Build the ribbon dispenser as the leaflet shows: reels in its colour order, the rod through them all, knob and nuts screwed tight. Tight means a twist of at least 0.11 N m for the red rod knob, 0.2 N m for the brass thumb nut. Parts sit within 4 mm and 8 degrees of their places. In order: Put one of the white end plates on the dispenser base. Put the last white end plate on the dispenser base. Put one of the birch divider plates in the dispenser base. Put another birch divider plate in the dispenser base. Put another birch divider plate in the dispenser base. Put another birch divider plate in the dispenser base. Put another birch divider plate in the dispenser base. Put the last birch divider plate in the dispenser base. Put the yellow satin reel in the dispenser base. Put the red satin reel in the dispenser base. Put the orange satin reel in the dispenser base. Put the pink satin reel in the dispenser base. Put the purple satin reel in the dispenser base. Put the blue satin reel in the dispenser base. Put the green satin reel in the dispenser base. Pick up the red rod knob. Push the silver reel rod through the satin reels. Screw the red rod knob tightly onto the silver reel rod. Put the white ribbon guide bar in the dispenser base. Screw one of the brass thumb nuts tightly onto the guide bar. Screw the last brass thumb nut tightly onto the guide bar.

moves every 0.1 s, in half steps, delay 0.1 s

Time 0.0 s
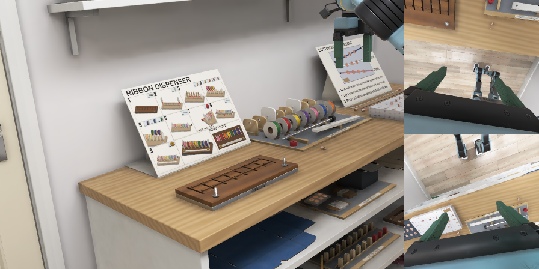C516 R670552644499600500419499441110e733534672 L601554583500600500581500559110e594513508

hold
B501501503
B503504511
B506509521
B509513532
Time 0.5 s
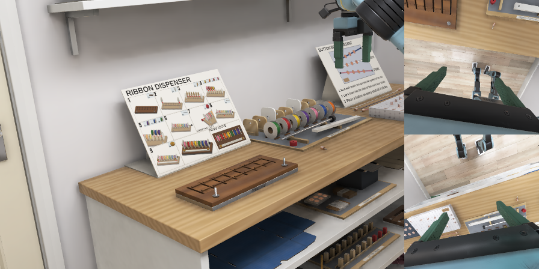C516 R666552643499600500421499439110e727534672 L598554579500600500579500561110e593513504

B512517542
B514521551
B516524559
B518527566
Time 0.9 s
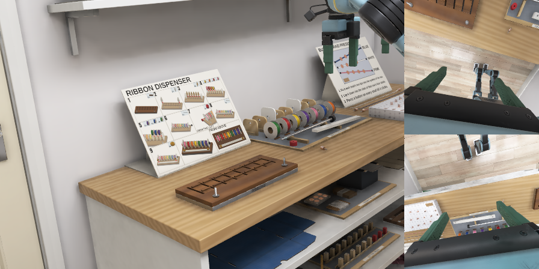C516 R645552635499600500429499429110e707534672 L586554564500600500571500571110e591513491

B519530571
B520531575
B520532578
B521533581
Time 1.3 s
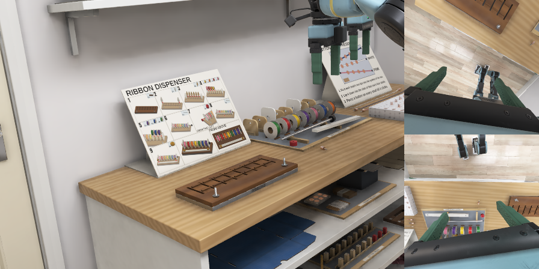C516 R607552613499600500449499414110e654534663 L568554529501600500551500586110e592513457

B521533580
B520532578
B519531575
B518529569
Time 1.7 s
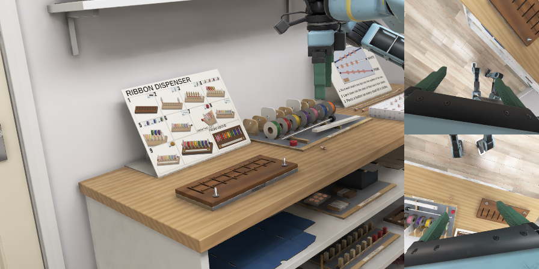C516 R581552587499600500468500405110e622534648 L560554497501600500532500595110e597513435

B517526564
B516523557
B514519548
B511516539
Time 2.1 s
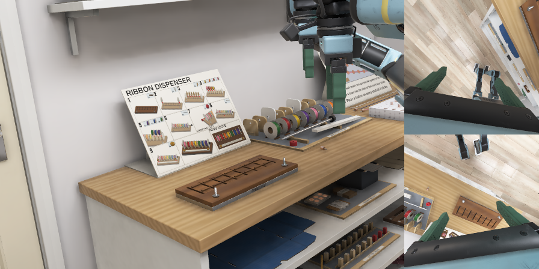C516 R562552558499600500488500401110e585534622 L559554465501600500513500599110e609513409

B508512529
B505507519
B502503508
hold
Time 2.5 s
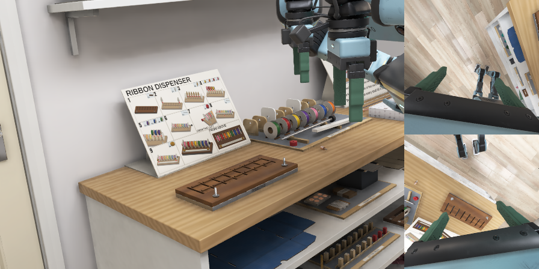C516 R557552548499600500494500400110e576534614 L560554455501600500506500600110e614513402

hold
hold
hold
R501504510500506500500
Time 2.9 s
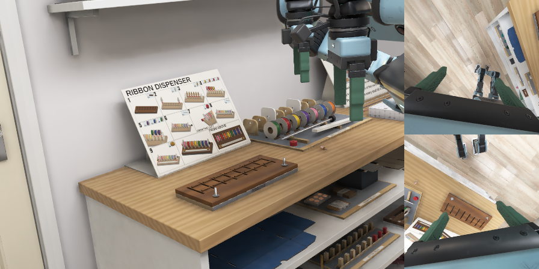C516 R557552548499600500494499400110e576534614 L560554455501600500506500600110e614513403

R503506525502514502500e519488527
R506512545502526502500e532484547
R509516564503536505500e536496561
R513524585503550506500e540510574
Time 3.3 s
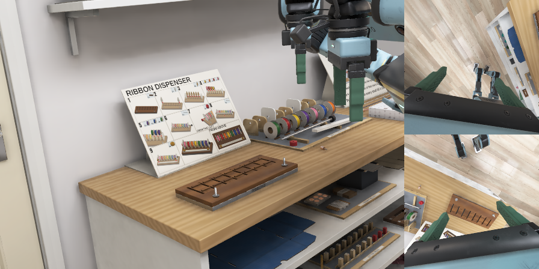C516 R558555557497600501476501403110e582532623 L560554455501600500506500600110e614513402

R513528599503560506460e551514584
R514530605503562506460
R515528607503564508460
R515528607503564510460
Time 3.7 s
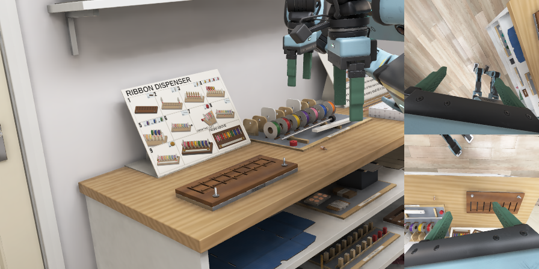C516 R561560576494600505440500420086e590535637 L560554455501600500506500600110e614513402

R514530607503566510460
R514530605501566510464e574534565
R514530605500564512500e579536559
R515528607500564512500e577542553
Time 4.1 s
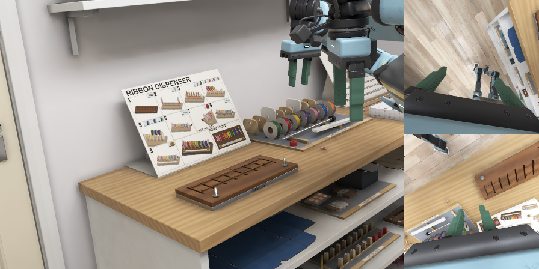C516 R564567600489599509409494459029e605543653 L560554455501600500506500600110e614513402

R515528607500564512500e576546547
R514530607498564514500e577546539
R512530605498564516500
R514530605498564516500
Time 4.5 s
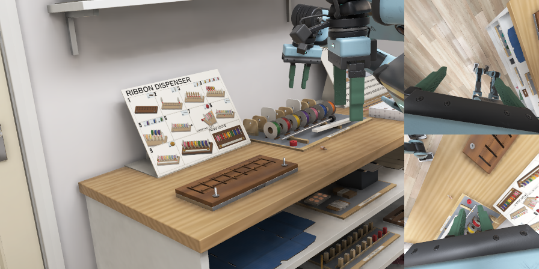C516 R568574626484598515402482512028e627555665 L560554455501600500506500600110e614513402

R514528605496562516500
R514528607496562518500
R512528607495562520500
R512528605495562520500
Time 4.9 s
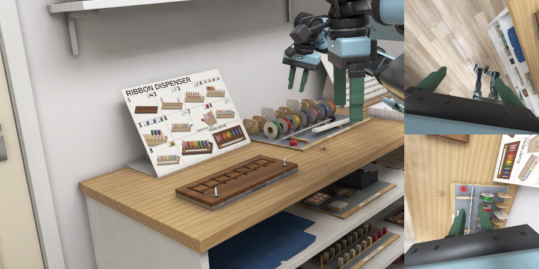C516 R571580649480596520422472556028e643565668 L560554455501600500506500600110e614513402

R514530605493562519500
R514530605491562521500
R514528607491562523500
R514528607493562523500
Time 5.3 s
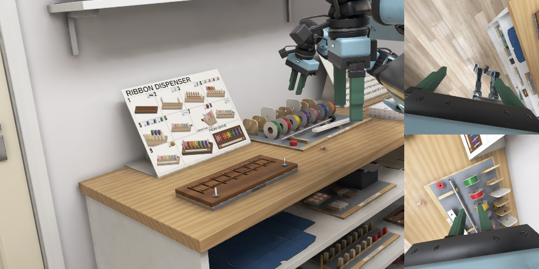C516 R574587673475594524461468586028e656571668 L560554455501600500506500600110e614513402

R512528607491562523500
R512528607491562523500
R512528607489560525500
R512528607488558527500
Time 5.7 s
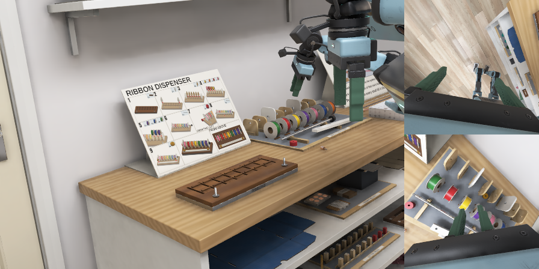C516 R577593696472591529509473596028e663573666 L560554455501600500506500600110e614513402

R512530607488560527500e508508497
R510528604488558527500e502510498
R510526602488556527500e494506501
R509522592489550525500e492502501
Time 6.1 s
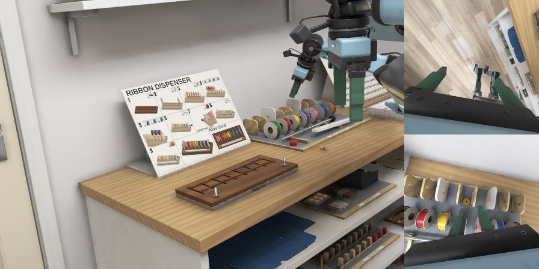C516 R580599716468589533549486586028e664575666 L560554455501600500506500600110e614513402

R506518574491540521500e488500502
R503512551494528515500
R500506530497516510500
R498502514
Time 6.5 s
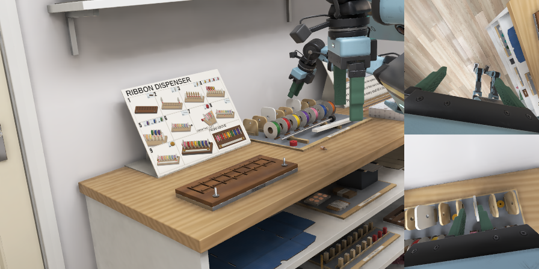C516 R582603731465587536572500570028e662575666 L560554455501600500506500600110e614513402

R497500504500502502500
R498500500
hold
hold
hold
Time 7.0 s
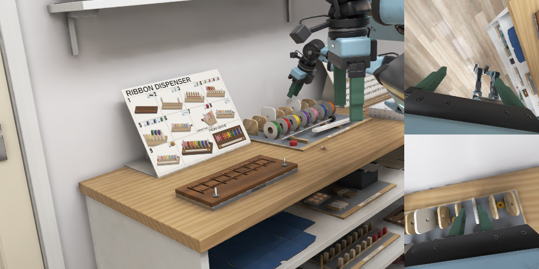C516 R582603731465586536572500569028e661574667 L560554455501600500506500600110e614513402

R504508503
R507518505500502498500
R507536505
R504546503
R502540500
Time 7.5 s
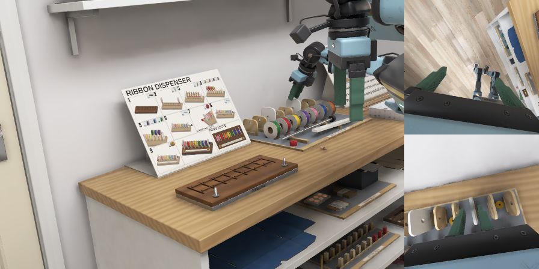C516 R583607732466587537573499569028e662575666 L560554455501600500506500600110e614513402

R500528500
R500514500
R500506500
hold
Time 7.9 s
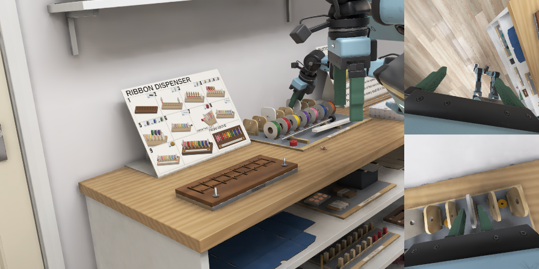C516 R583613732466587537573499569028e663575666 L560554455501600500506500600110e614513402

R500500500500500500472
hold
hold
hold
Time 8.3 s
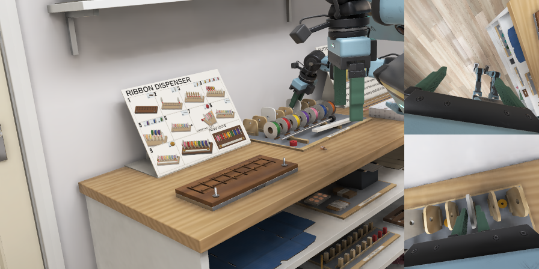C516 R583613732466587537573499569006e663575666 L560554455501600500506500600110e614513402

hold
hold
R500498500
R500490500
R500480500
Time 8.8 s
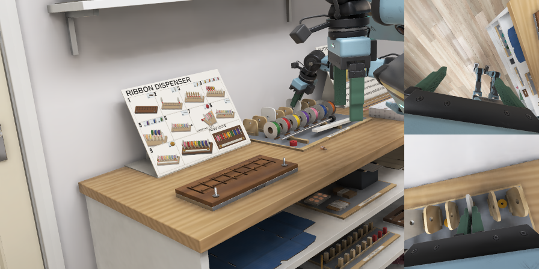C516 R583613732466587537573499569005e663575666 L560554455501600500506500600110e614513402

R500466500
R500452500e488502502
R498436500
R498424500
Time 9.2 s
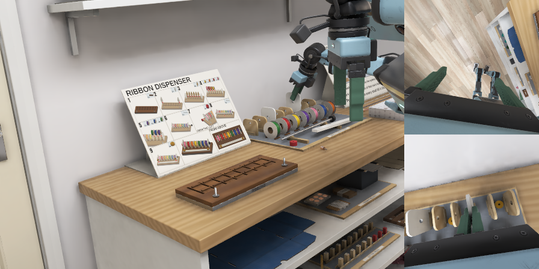C516 R584605732466587537573500568005e662575666 L560554455501600500506500600110e614513402

R500428500
R500438500
R498456502
R498472500
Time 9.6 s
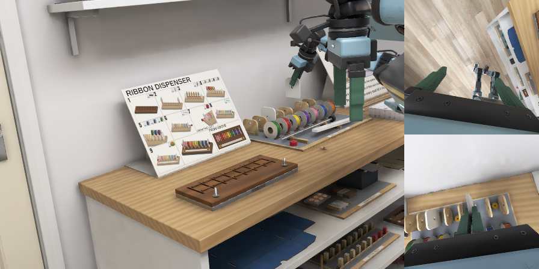C516 R583590732466587536573500568005e658572667 L560554455501600500506500600110e614513402

R500488500
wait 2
R500500500
hold
R497500492
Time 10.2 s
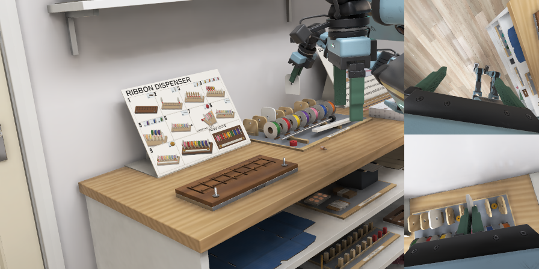C516 R583588732466587537573500568005e657571667 L560554455501600500506500600110e614513402

R493500479
R488500458
R482500439
R475500420e513510496
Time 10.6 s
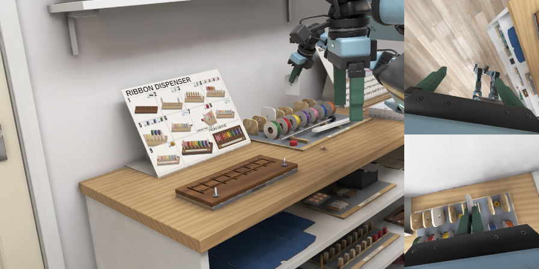C516 R582588727466587537573500568005e658572667 L560554455501600500506500600110e614513402

R471500405e508512497
R468500399498500500500e502504500
R466500396e498500500
R468502397e488496502
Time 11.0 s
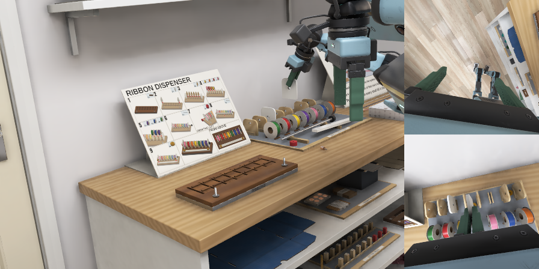C516 R575588705466586537573499568005e660574667 L560554455501600500506500600110e614513403

R468500397e482496502
R466500396
R466500396
R468500395
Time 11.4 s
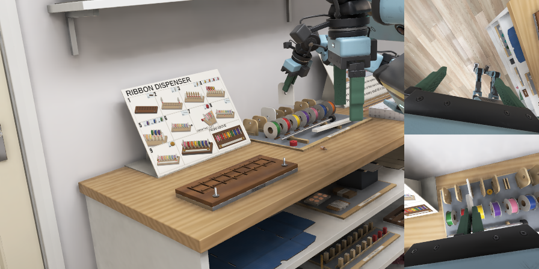C516 R567588683466586537573500568005e655572668 L560554455501600500506500600110e614513402

R468498397
R468500399
R468502399
R468500399
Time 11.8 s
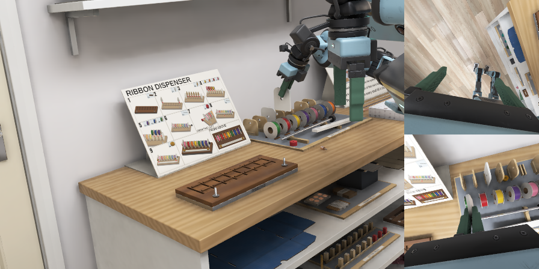C516 R560588661466586537573500568005e644567668 L560554455501600500506500600110e614513402

R468500399500502498500
R468500399e415466484
R468500399e414466480
R470496399
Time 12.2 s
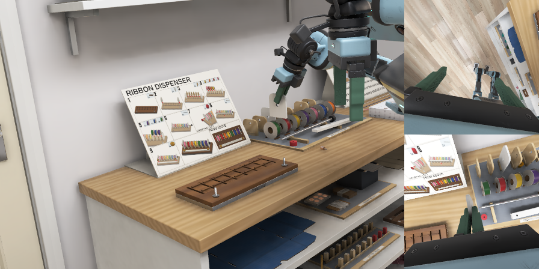C516 R554588641467587537574499568005e630563666 L560554455501600500506500600110e614513402

R468500397
R468500399
R468500399
R468500399e415460442
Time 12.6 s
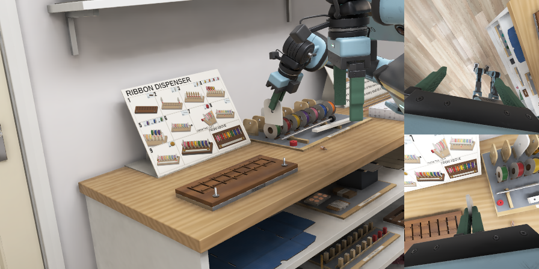C516 R546587616467587537574500568005e605555656 L560554455501600500506500600110e614513403

R469500405500500498500e426450437
R477498436497500490500e448464450
R486504472495500479500e472480470
R495530495496500483500e489494488
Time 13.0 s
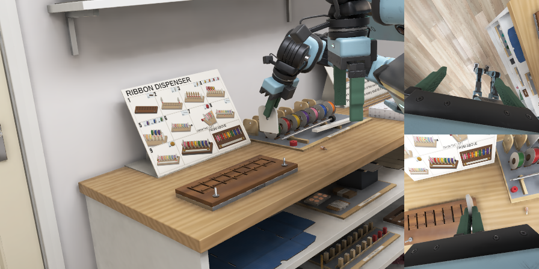C516 R540587599472589536574496567005e593547646 L560554455501600500506500600110e614513402

R500558502e496510499
R502568500
R500564500
R500548500
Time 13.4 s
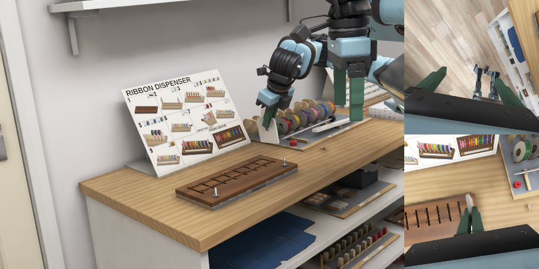C516 R540599599476590535573493568005e592551646 L560554455501600500506500600110e614513403

R500530500
R502514500
hold
hold
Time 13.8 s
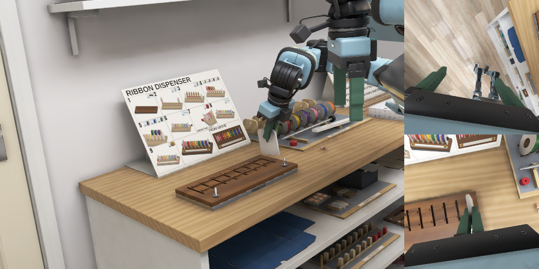C516 R540605599476591535573493568005e592553646 L560554455501600500506500600110e614513403

hold
hold
R492500501
R486502500
R486506498
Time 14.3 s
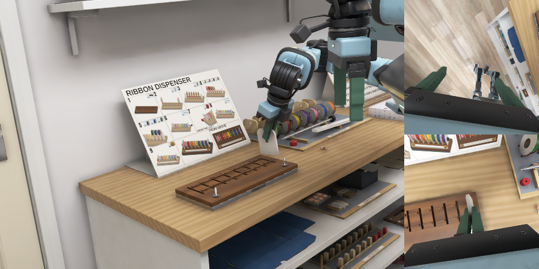C516 R538605599476591535573493568005e591554646 L560554455501600500506500600110e614513403

R492508499500502500500
R496510499
R500512500
R500514500
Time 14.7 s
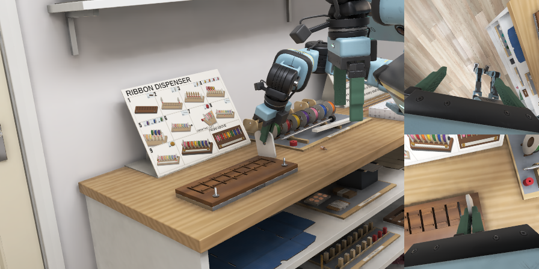C516 R537607599477591535574493567005e590555645 L560554455501600500506500600110e614513403

R500512500
R498508500
R496504499
R496502499
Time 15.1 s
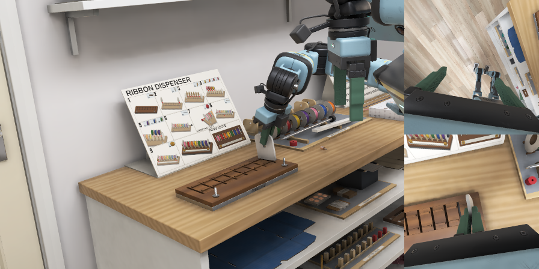C516 R537609599477590536574493567005e590555645 L560554455500600500506500600110e614513403

R494502501
R498502500501500506500
R504504499500500512500
R506506499502500516500e511496510
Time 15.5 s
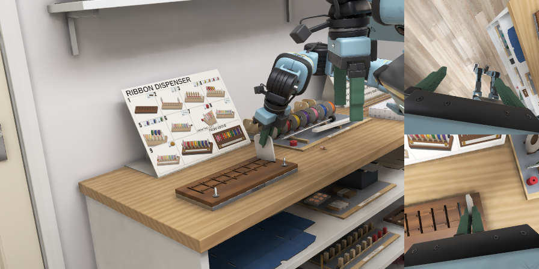C516 R537609599473589536574495567005e590556646 L560554455501600500506500600110e614513403

R506508501502500514500
R504510501501500508500
R502512500
R500512500
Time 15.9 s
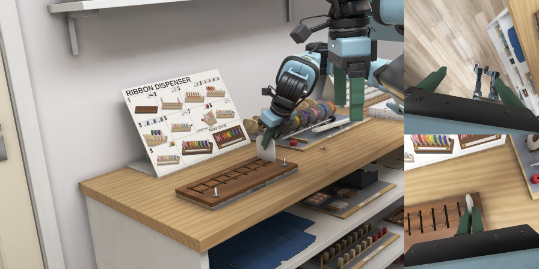C516 R538612599467587537574500567005e591556647 L560554455501600500506500600110e614513402

R500512500
hold
hold
hold
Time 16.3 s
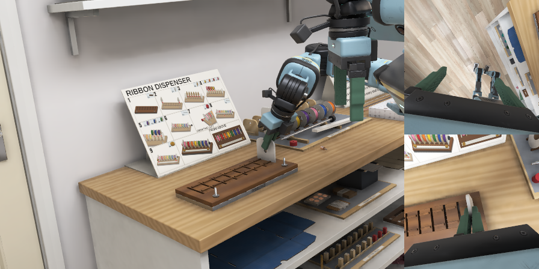C516 R538612599467587537575500567005e591556647 L560554455500600500506500600110e614513402

R500504500498500500515
hold
hold
hold
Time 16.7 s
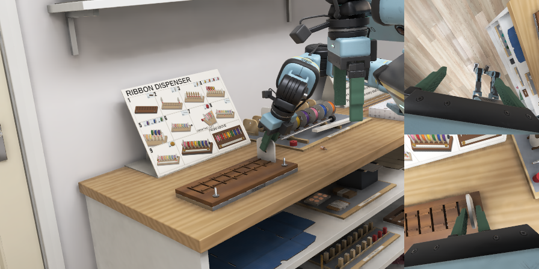C516 R538613599467587537574500567020e591557647 L560554455501600500506500600110e614513402

hold
hold
R500490500
R500476500
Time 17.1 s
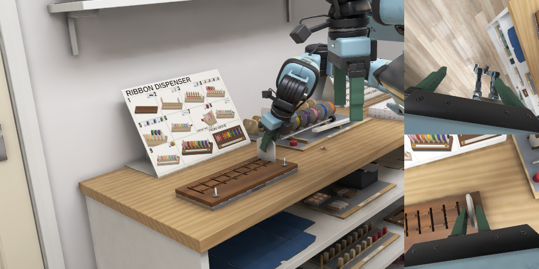C516 R538613599467587537574500567020e591557647 L560554455501600500506500600110e614513402

R500452500
R503438508
R506446541
R511468580500498500508e566496547
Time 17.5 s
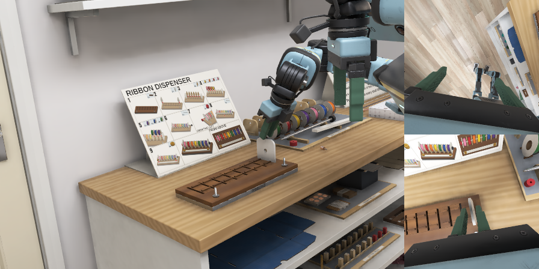C516 R538601602467587537574500567020e595553649 L560554455501600500506500600110e614513402

R514488603
R517498609
R515502609
R515502607
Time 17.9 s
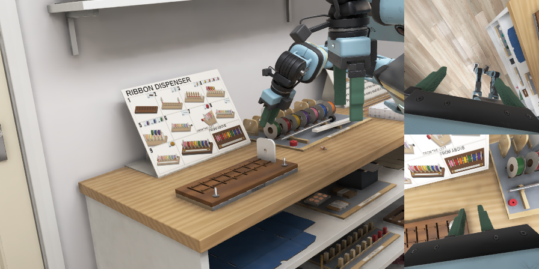C516 R542600625466587536574501567028e614558661 L560554455501600500506500600110e614514402

R515502611
R517502611
R517502609
R515502609
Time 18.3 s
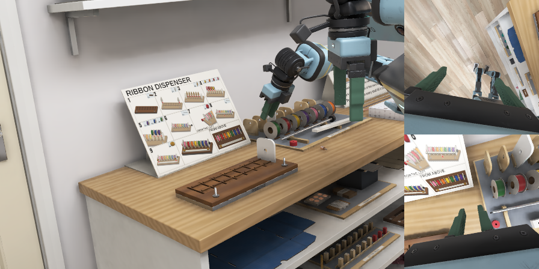C516 R546600649467587536574500567028e631564667 L560554455500600500506500600110e614514402

R515502611502498502500
R515502611
R515502609
R515502609500500500500
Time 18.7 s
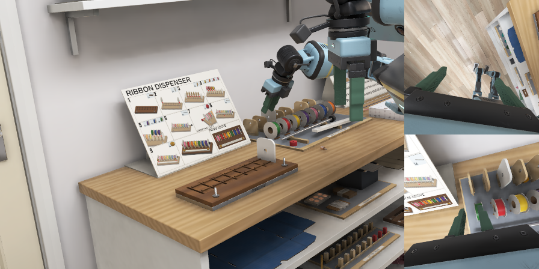C516 R549601674466587536573500568028e642568668 L560554455500600500506500600110e614514402

R515502609
R515502607
R513502595
R510500576
